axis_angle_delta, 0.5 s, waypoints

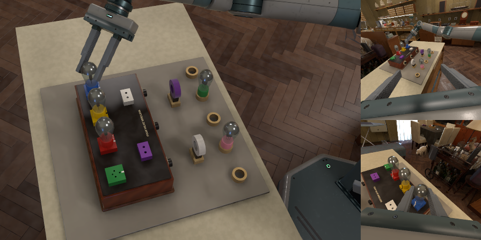R 854 -552 171, 69 44 -58, 54 -84 0, 41. L 486 29 303, 29 -86 -42, -95 -32 0, 128. Camera 1045 123 949, -34 -46 -82, -86 51 8

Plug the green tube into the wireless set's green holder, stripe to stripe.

right position: -0.1 -0.1 0.4; rotation: 0.77 0.62 0.12 0.1; gripper: 6.6
left position: -0.1 0.0 0.0; rotation: -0.59 -0.80 0.04 0.1
